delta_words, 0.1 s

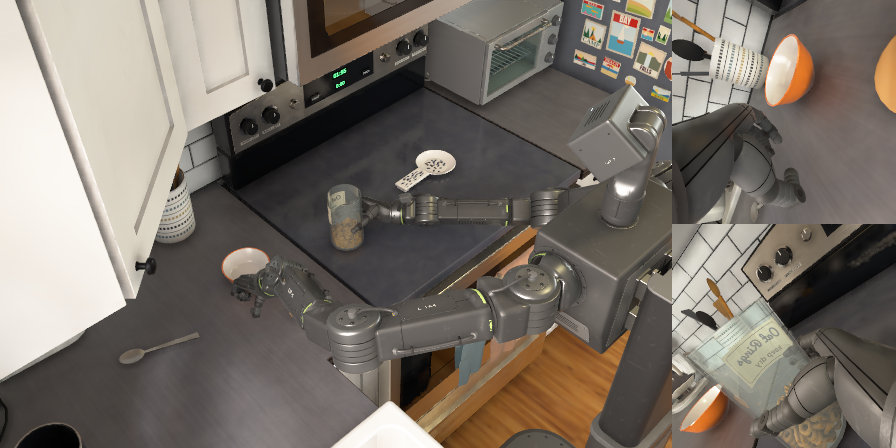R -29 1222 1332, -87 18 -46, -47 -1 88, 76, tips 13 -6 104, 17 84 105, 4 82 107, -10 82 103, -23 89 85. L -255 1238 1068, -38 90 -19, 50 3 -87, 20, tips 13 -17 90, 14 -62 91, 5 -37 62, -8 -34 55, -18 -32 50. Camera 1293, -3 68 73, 100 4 0

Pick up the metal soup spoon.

R down 1 tipaway 0 close 15t501545498i499478502m500471496r501496500l500500500 L left 63 down 4 near 19 tipnear 3 ccw 1 tipleft 6 close 7t500494499i501508498m500500499r500500499l500499499
